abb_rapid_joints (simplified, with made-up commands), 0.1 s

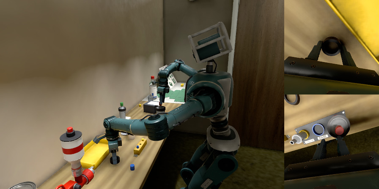R joints 114 46 -102 130 101 -82 90, 342 -143 182, 8 2 -100, -14 -99 -3, 33. L joints 78 59 -91 86 -96 78 -122, 493 365 20, 0 0 -100, 50 -87 0, 52. Torso joints 396. Base. Camera 66 1090 606, 32 -91 -28, -95 -32 -5
T_ROB_R: MoveAbsJ [113.5,46.4,-102.2,130.0,101.3,-81.7,89.9], v10, fine, tool0;
T_ROB_R: g_MoveTo 33.1;
T_ROB_L: MoveAbsJ [77.5,58.6,-90.7,85.7,-95.9,78.2,-122.1], v10, fine, tool0;
T_ROB_L: g_MoveTo 52.3;
Set_torso [396.4];
Set_base [0.0,0.0,0.0];

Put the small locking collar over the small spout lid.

T_ROB_R: MoveAbsJ [108.8,41.2,-102.0,133.1,94.3,-74.8,92.4], v300, fine, tool0;
T_ROB_R: g_MoveTo 60.1;
T_ROB_L: MoveAbsJ [78.5,59.1,-90.3,86.4,-95.6,79.5,-121.5], v50, fine, tool0;
T_ROB_L: g_MoveTo 48.5;
Set_base [-0.1,0.1,0.0];
